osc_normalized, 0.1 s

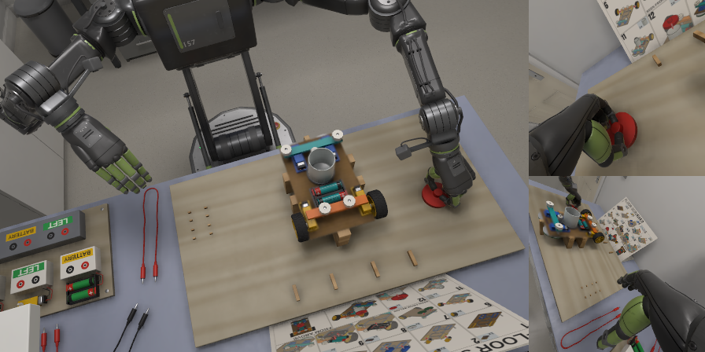R 479 -227 1071, 0 0 -100, 82 57 0, 96, tips 15 -12 123, 21 106 124, 4 106 125, -13 107 122, -28 104 102. L 664 447 845, -1 0 -100, -97 -26 1, 8, tips 17 -29 107, 18 -60 108, 7 -43 74, -10 -40 66, -21 -39 59. Base. Camera 930 26 1712, -46 2 -89, 26 96 -11

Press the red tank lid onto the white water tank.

[0.000, 0.000, 0.000, 0.000, 0.000, 0.000, -1.00, 0.000, 0.000, 0.000, 0.000, 0.000, 0.000, 0.000, 0.000, 0.000, 0.000, 0.000, 0.000, 0.000, 0.000, 0.000, 0.000, 0.000, 0.000, 0.000, 0.000, 0.000, 1.00, 0.003, -0.014, -0.005, 0.003, 0.013, -0.006, 0.000, 0.000, 0.000, 0.000, 0.000, 0.000, 0.000, 0.000, 0.000, 0.000, 0.000, 0.000]
